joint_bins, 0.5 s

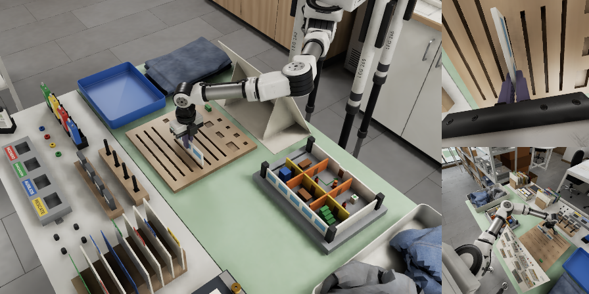R joints -24 95 104 86 -96 -76 43, 787 -173 69, 0 0 -100, -97 23 0, 5. Torso joints 672. Base. Camera 1533 595 1138, -54 -44 -71, -64 77 0

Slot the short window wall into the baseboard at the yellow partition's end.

92 152 114 164 110 120 65 0 128 128 128 128
